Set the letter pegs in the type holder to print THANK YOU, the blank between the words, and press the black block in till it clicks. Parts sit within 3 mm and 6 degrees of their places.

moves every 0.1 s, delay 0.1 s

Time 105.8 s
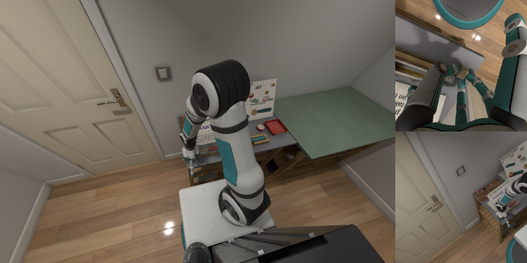C553 R488702339503600496403504525015t500485647i605465635m510513646r491513646l394466635e509546307

Rt500501500m499499500r500499500
Rt500499500m500501500r500501500
Rm501501500
Rt500499500r499501500
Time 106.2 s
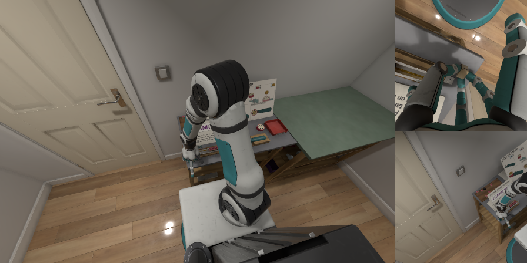C553 R488702339503600496403504525016t500485647i605465635m510513647r490513647l394466635e509546307

Rt500499500m501501500r499501500
Rt500497500m502503500r498503500
Rt500492500i502499498m504506500r496506500l498499498
Rt500492500i505499497m504506500r495506500l496498496
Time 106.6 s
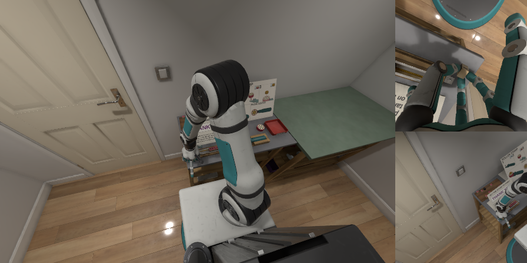C553 R488702339503600496403504525019t500483647i605465635m511514647r490514646l394466635e509546307

Ri505499497l495498495
Ri505499497l495498496
hold
Ri502500498l498500498
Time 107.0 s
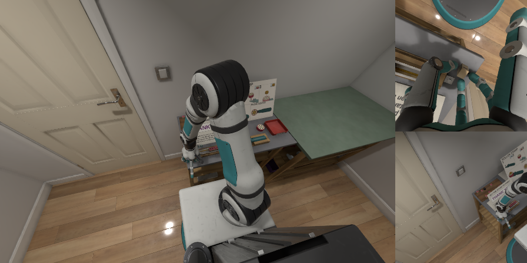C553 R487702339503600496403504525033t500475647i611464631m515520646r485520646l390464632e509546307

Ri502499498
Ri503499497l499500499
hold
hold
R501499498500505500500
